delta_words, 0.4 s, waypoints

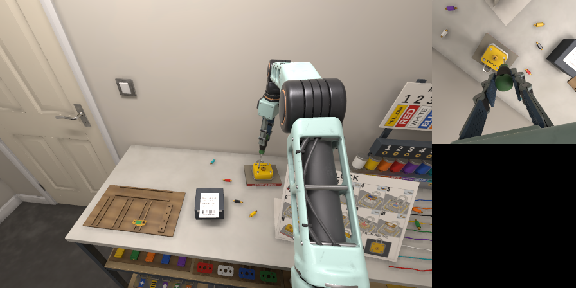R 204 501 649, 0 100 1, -63 0 -78, 31. Base. Camera 773, 0 63 77, 100 0 0

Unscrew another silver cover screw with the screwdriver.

R down 7 cw 5 close 30 B500500500
